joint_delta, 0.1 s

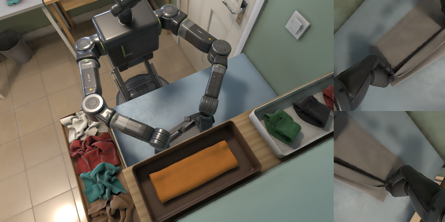R joints 101 16 -94 56 -87 87 -142, 596 -100 33, -57 -2 -82, 82 3 -57, 0, tips 14 44 123, 21 49 125, 3 52 126, -12 47 122, -28 49 109. L joints 94 24 -81 70 82 -94 48, 562 117 31, -57 -2 -82, -82 -2 57, 1, tips 16 -35 125, 22 -51 126, 3 -50 126, -12 -47 122, -28 -49 110. Torso joints 193. Base. Camera 841 -172 1043, -36 16 -92, 46 89 -3

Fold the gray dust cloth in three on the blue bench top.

Rt505527486i498484492m501491496r500501500l500501500 L500500500500500500500499t503466485i497519492m502508496r500500500l500500500 B500500500
